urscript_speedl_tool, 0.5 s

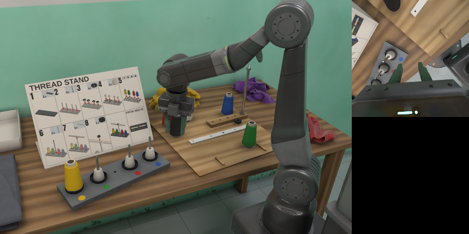R 17 618 994, -1 100 0, 96 1 -27, 42. Base. Camera 777, 2 50 87, 100 -3 0

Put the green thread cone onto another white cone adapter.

speedl(in_tool([0.158, 0.180, 0.002, 0.00, 0.00, 0.00]), a=5)
rq_move(158)
set_base([0.000, 0.000, 0.000])
